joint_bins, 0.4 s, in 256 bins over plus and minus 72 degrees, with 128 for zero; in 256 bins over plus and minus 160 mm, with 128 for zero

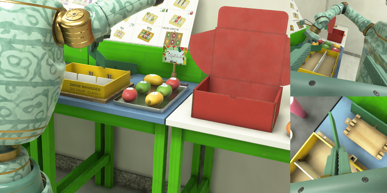R joints 131 40 -121 117 -112 52 25, 544 -113 922, 39 32 -86, 66 -75 3, 3. L joints 31 42 22 134 -76 93 -54, 346 195 1117, 1 -100 -7, -100 -1 0, 110. Torso joints 217. Base. Camera -1081 -784 1334, 91 24 -34, 27 -96 4

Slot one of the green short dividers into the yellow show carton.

130 122 129 140 107 145 173 0 128 128 128 128 128 128 128 255 127 128 128 128
